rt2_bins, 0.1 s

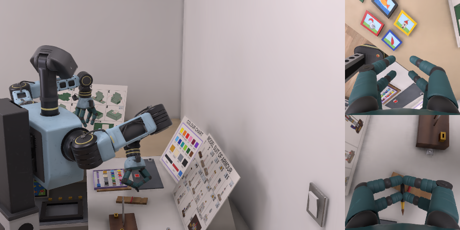R 359 -107 55, -19 -51 -84, -94 35 0, 0, tips 19 -6 108, 19 7 108, -19 8 109, -19 -8 109. L 444 457 165, 0 0 -100, 98 21 0, 27, tips 19 22 131, 19 -22 131, -19 -21 131, -19 21 131. Base. Camera -627 -1516 931, 60 73 -31, 78 -63 2

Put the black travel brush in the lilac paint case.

0 129 133 128 128 128 144 255 128 128 128 128 128 128 128 128 128 128 128 128 128 128 128 128 128 128 192 128 128 128 128 128 128 128 128 128 128 128 128 128 128 128
